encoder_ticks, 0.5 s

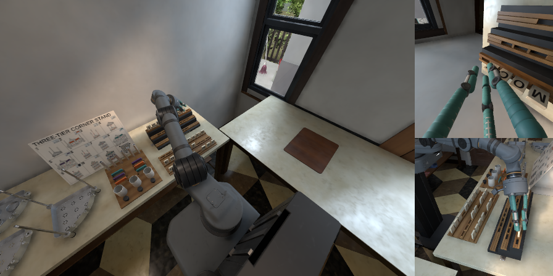R joints -4 20 78 30 -62 60 -60, 798 -318 150, 27 -65 -71, -69 39 -62, 27. Torso joints 774. Base. Camera -1 118 825, 49 -42 -76, -65 -76 0
1998,2272,2932,2392,1343,2728,1370,27,774,0,0,2048

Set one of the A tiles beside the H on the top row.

1799,2506,2817,2626,1304,2665,1430,27,774,0,0,2048
